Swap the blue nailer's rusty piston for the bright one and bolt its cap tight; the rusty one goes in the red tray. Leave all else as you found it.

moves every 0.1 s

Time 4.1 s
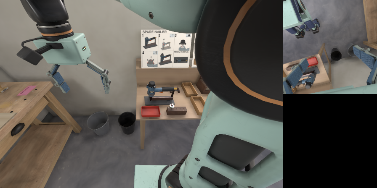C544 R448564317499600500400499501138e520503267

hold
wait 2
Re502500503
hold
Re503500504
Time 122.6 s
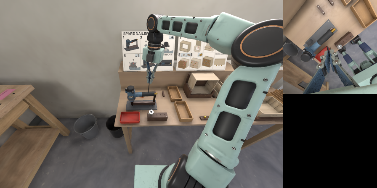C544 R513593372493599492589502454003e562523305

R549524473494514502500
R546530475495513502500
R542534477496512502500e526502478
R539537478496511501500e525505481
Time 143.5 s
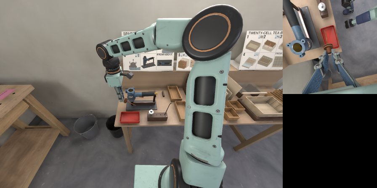C544 R467613354511599499501499400012e531519309

R493557498501499472500e438541538
R494557499501499473500e435548533
R494556499501499474500e435554525
R495546499501499479500e447549516
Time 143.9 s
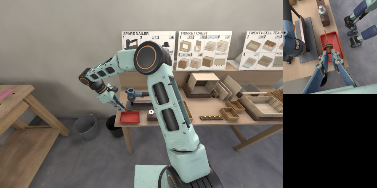C544 R465635353546589499501499400012e503540323

R497530499501499486500
R499515499501500494500
hold
R500501500500500500500
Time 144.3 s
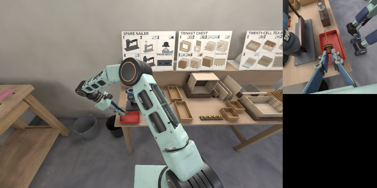C544 R464646353562579501501500400012e493549325

hold
hold
R499507499
R499516498499499500500
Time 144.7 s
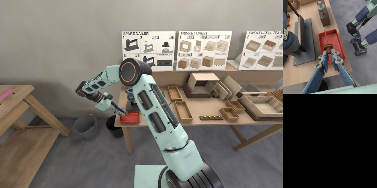C544 R464647353562579501501500400012e493550325

R499521498
R499520499
R499515500
R500509500
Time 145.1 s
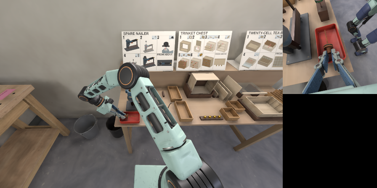C544 R463656352562579501502499400012e491554327

R500504500
hold
hold
R500500500500500500511
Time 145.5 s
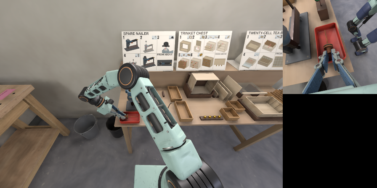C544 R463657352562579501502499400012e491555327

hold
hold
hold
hold
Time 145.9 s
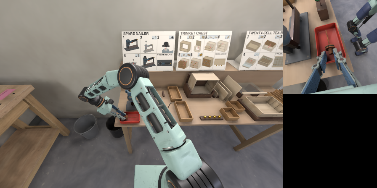C544 R463657352562579501502499400024e491555327

hold
hold
hold
hold
